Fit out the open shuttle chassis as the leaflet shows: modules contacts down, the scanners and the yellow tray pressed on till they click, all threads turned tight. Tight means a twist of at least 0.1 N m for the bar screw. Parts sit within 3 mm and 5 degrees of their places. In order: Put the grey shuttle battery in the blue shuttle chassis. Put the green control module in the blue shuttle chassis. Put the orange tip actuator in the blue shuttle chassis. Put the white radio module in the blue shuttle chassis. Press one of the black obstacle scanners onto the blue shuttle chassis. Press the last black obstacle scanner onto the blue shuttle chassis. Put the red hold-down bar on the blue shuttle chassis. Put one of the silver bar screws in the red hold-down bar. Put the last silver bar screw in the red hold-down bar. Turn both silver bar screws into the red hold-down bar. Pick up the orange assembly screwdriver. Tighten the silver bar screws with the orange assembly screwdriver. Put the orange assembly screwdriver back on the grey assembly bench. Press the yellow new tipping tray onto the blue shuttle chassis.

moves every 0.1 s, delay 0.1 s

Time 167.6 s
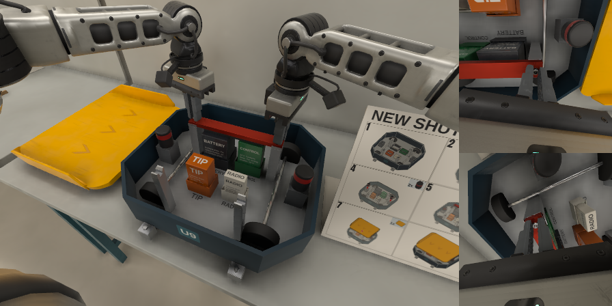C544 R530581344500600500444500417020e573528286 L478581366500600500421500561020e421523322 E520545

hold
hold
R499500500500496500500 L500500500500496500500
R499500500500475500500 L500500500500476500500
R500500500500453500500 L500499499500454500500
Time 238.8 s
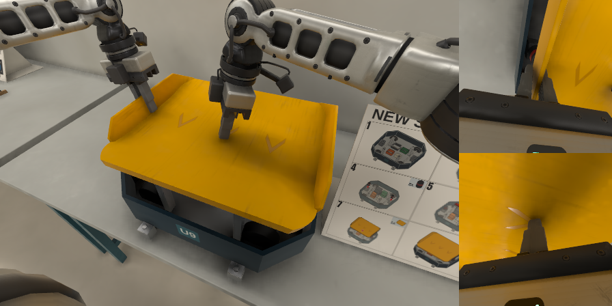C544 R497574339479598497512500401000e558525288 L451574364519598492590480461011e400522309 E520545

R500514500
R500515500
hold
hold
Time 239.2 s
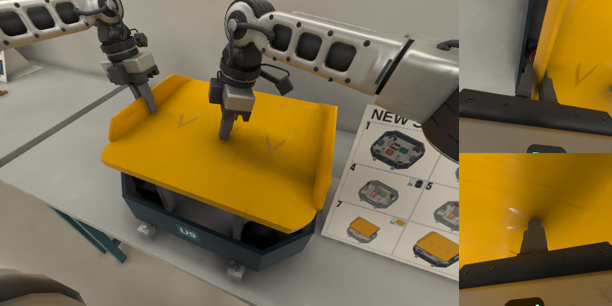C544 R497574339479598499512501401000e558525288 L451575365519598492590480461011e400522310 E520545

R499508500
R499502500
R499491500 L500498499
R499480500 L500497499
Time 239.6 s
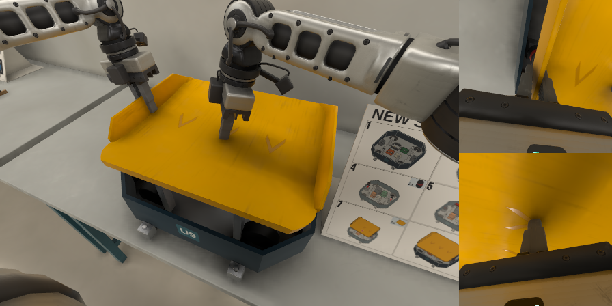C544 R497573339480598498512500401000e558524288 L452574364519598492590480461011e400522309 E520545

R500479500 L499496499
R500486500 L499495499
hold
R500498499
